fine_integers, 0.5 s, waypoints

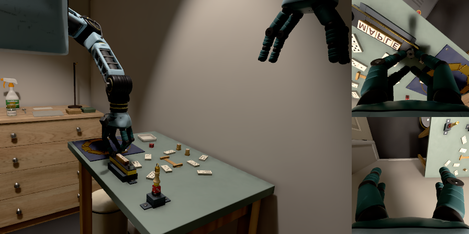R 462 -359 381, 0 0 -100, 0 100 0, 112, tips 19 -66 131, 19 66 131, -19 66 131, -19 -66 131. L 325 150 59, 0 0 -100, -54 84 0, 13, tips 19 15 131, 19 -14 131, -19 -8 129, -19 8 128. Base. Camera 7 -599 343, 58 79 -20, 81 -58 6
46217,-35938,38114,-4,-31396,-8,11170,1858,-6587,13115,1857,6572,13120,-1857,6571,13121,-1857,-6572,13120,32455,15012,5858,8879,-30110,4,1336,1851,1514,13098,1857,-1441,13068,-1857,-800,12887,-1857,758,12847,0,0,0

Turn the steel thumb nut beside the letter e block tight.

46235,-35931,38114,1,-31398,0,11170,1858,-6583,13117,1857,6567,13123,-1857,6567,13123,-1857,-6567,13123,32617,14895,6058,8242,-30284,6,2060,1865,1970,13113,1857,-1896,13130,-1857,-1188,12918,-1857,1160,12893,-11,3,10
